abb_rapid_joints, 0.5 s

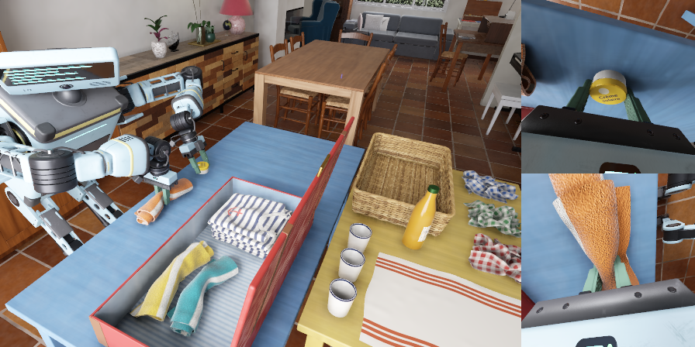R joints 133 9 -102 95 98 -79 -6, 471 22 19, -1 0 -100, -100 -2 1, 20. L joints 145 64 -120 135 64 -68 77, 467 274 20, 41 0 -91, 0 100 0, 57. Torso joints 286. Base. Camera 1163 -676 740, -35 77 -54, 90 43 4
T_ROB_R: MoveAbsJ [133.1,9.0,-102.3,95.2,97.9,-78.6,-6.4], vmax, fine, tool0;
T_ROB_R: g_MoveTo 20.1;
T_ROB_L: MoveAbsJ [145.5,64.4,-120.5,135.3,63.6,-68.1,76.5], vmax, fine, tool0;
T_ROB_L: g_MoveTo 56.9;
Set_torso [286.2];
Set_base [0.0,0.0,0.0];

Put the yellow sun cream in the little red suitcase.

T_ROB_R: MoveAbsJ [135.2,9.8,-100.2,95.7,99.5,-80.9,-6.1], vmax, fine, tool0;
T_ROB_R: g_MoveTo 16.3;
T_ROB_L: MoveAbsJ [148.3,64.6,-117.8,135.4,68.7,-70.6,74.4], vmax, fine, tool0;
T_ROB_L: g_MoveTo 52.9;
Set_base [0.0,-0.1,0.0];
